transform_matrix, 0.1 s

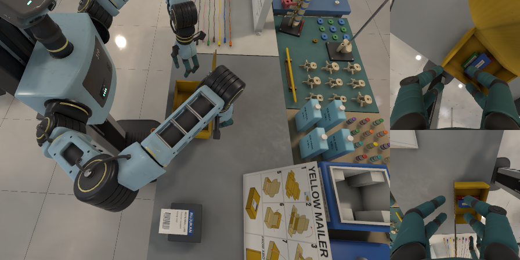R 499 -163 252, -3 14 -99, -100 6 4, 32, tips 19 -24 131, 19 24 131, -19 24 131, -19 -24 131. L 402 102 181, -3 -7 -100, 61 -80 3, 42, tips 19 29 131, 19 -29 131, -19 -29 131, -19 29 131. Base. Camera 446 -448 825, -1 40 -92, 100 0 -1
right matrix: -0.064 -0.998 -0.026 0.499 -0.988 0.059 0.144 -0.163 -0.142 0.035 -0.989 0.252; gripper: 0.032; thumb: 0.019 -0.024 0.131; index: 0.019 0.024 0.131; middle: -0.019 0.024 0.131; ring: -0.019 -0.024 0.131
left matrix: 0.795 0.606 -0.035 0.402 0.603 -0.795 -0.067 0.102 -0.068 0.032 -0.997 0.181; gripper: 0.042; thumb: 0.019 0.029 0.131; index: 0.019 -0.029 0.131; middle: -0.019 -0.029 0.131; ring: -0.019 0.029 0.131
base: 0.000 0.000 0.000

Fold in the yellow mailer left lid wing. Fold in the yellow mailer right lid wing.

right matrix: -0.064 -0.998 -0.026 0.499 -0.988 0.059 0.143 -0.163 -0.141 0.034 -0.989 0.252; thumb: 0.019 -0.024 0.132
left matrix: 0.453 0.890 -0.052 0.421 0.884 -0.456 -0.101 0.154 -0.114 0.000 -0.994 0.225; gripper: 0.036; thumb: 0.019 0.026 0.131; index: 0.019 -0.025 0.131; middle: -0.019 -0.025 0.131; ring: -0.019 0.025 0.131
